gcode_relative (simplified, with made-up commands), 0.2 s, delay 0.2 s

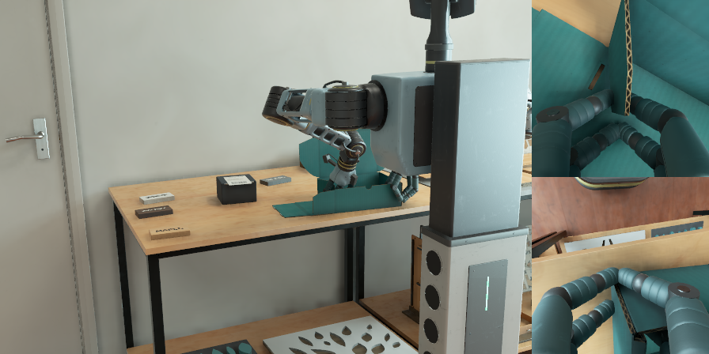R 428 -139 28, 2 22 -98, 7 97 22, 0, tips 19 -7 128, 19 5 126, -19 9 129, -19 -12 128. L 524 36 24, 47 1 -88, 37 -91 18, 0, tips 19 1 129, 19 -12 130, -19 -6 127, -19 3 129. Base. Camera -1174 869 545, 92 -32 -23, -33 -94 -3

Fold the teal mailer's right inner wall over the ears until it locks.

T1 G91 G1 X0.0 Y0.0 Z0.0 A0.0 B0.0 C0.0 S6.7
T1 M100 (thumb) 0.0 -3.3 1.4
T1 M100 (index) 0.0 4.6 2.1
T1 M100 (middle) 0.0 4.2 2.1
T1 M100 (ring) 0.0 -4.6 1.6
T2 G91 G1 X0.1 Y-0.1 Z1.7 A0.0 B0.0 C0.0 S0.3
T2 M100 (thumb) 0.1 6.7 4.6
T2 M100 (index) 0.0 -11.4 8.0
T2 M100 (middle) 0.0 -9.1 5.9
T2 M100 (ring) 0.0 9.0 7.4
